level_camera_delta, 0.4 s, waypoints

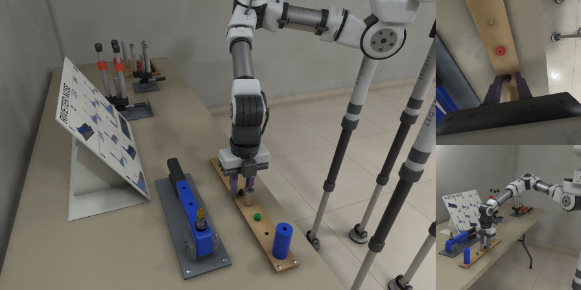R 68 504 562, 0 100 0, 96 0 29, 30. Base. Camera 1293, 1 55 84, 100 -2 0

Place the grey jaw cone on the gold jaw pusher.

R500502500500500500477
